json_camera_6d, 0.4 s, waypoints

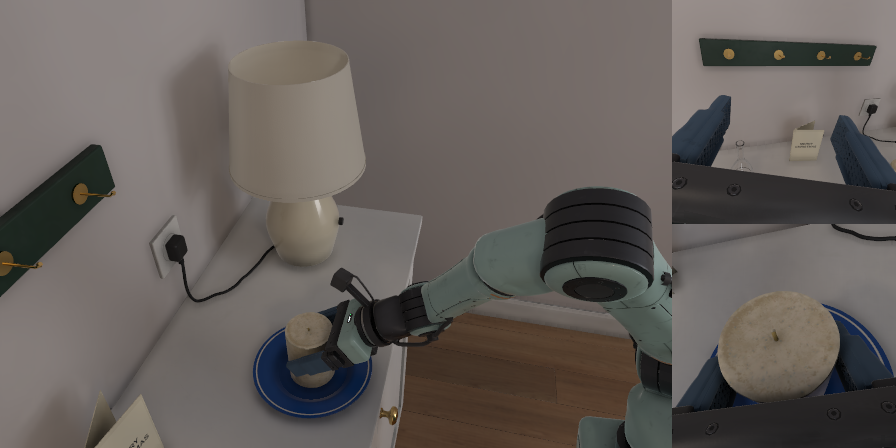R -50 197 870, -79 35 51, 23 -60 77, 80. L -60 209 305, -85 -24 47, 53 -45 72, 94. Camera 751, -3 -79 -61
{"right": {"position": [-0.050, 0.197, 0.870], "rotation": [-0.571, -0.721, -0.394, 0.231, -0.601, 0.765], "gripper": 0.080}, "left": {"position": [-0.060, 0.209, 0.305], "rotation": [-0.041, -0.859, -0.510, 0.528, -0.452, 0.719], "gripper": 0.094}}

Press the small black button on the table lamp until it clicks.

{"right": {"position": [-0.047, 0.196, 0.869], "rotation": [-0.570, -0.722, -0.393, 0.231, -0.599, 0.767], "gripper": 0.094}, "left": {"position": [-0.060, 0.209, 0.305], "rotation": [-0.041, -0.859, -0.510, 0.528, -0.452, 0.719], "gripper": 0.094}}
